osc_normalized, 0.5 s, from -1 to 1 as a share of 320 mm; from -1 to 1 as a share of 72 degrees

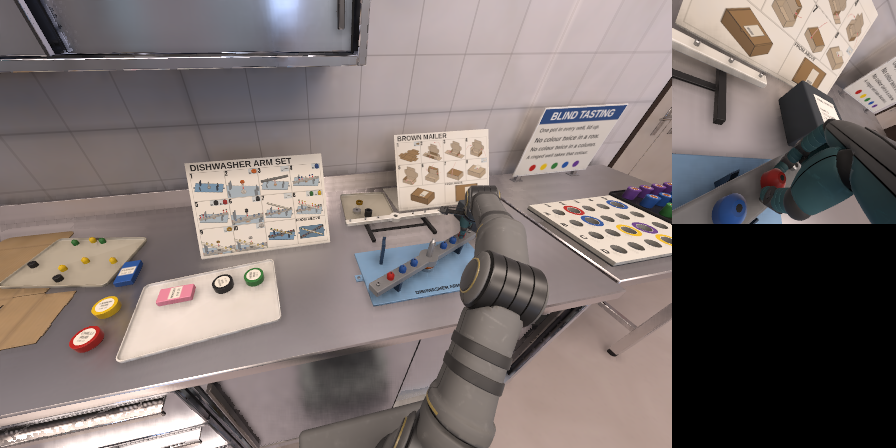R 537 -377 66, -2 -3 -100, 73 -68 1, 7, tips 13 25 104, 13 53 105, 5 38 53. Base. Camera 25 141 565, 78 -16 -61, -20 -98 0

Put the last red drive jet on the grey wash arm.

[0.000, 0.004, 0.054, 0.019, -0.011, 0.000, 0.66, -0.002, -0.023, 0.003, -0.002, 0.022, 0.003, 0.000, 0.000, 0.000, 0.000, 0.000, 0.000]
